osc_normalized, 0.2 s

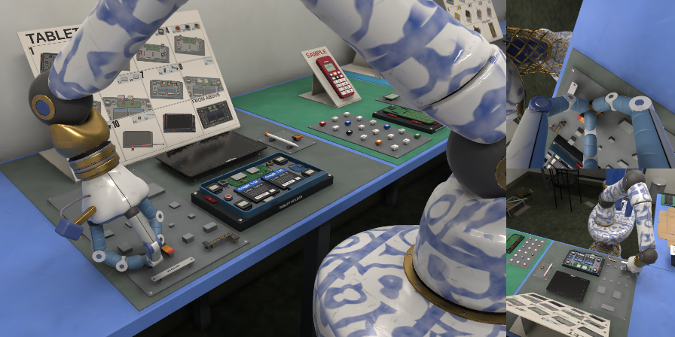R 403 245 8, -31 -19 -93, 95 -6 -31, 8, tips 0 -12 132, 11 6 132, -11 6 132. Base. Camera -84 497 419, 65 -61 -45, -68 -73 -1

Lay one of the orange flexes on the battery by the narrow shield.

[0.000, 0.000, 0.000, 0.000, 0.000, 0.000, 1.00, 0.000, 0.000, 0.000, 0.000, 0.000, 0.000, 0.000, 0.000, 0.000, 0.000, 0.000, 0.000]
